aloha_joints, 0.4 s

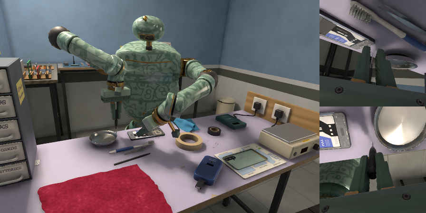R joints 142 31 -122 111 -92 83 -163, 512 -142 91, 0 -1 -100, 45 -89 1, 11. L joints 109 8 -101 54 -69 95 58, 584 -35 50, -43 -52 -74, 76 -65 2, 10. Torso joints 140. Base. Camera 1282 -34 419, -94 9 -34, 8 100 5
[1.902, 0.138, -1.764, 0.937, -1.202, 1.653, 1.017, 0.09, 2.477, 0.543, -2.124, 1.935, -1.603, 1.443, -2.838, 0.10, 0.140, 0.000, 0.000, 0.000]

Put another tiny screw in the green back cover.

[1.902, 0.138, -1.764, 0.938, -1.202, 1.652, 1.018, 0.09, 2.484, 0.544, -2.120, 1.934, -1.598, 1.451, -2.845, 0.00, 0.140, 0.000, 0.000, 0.000]
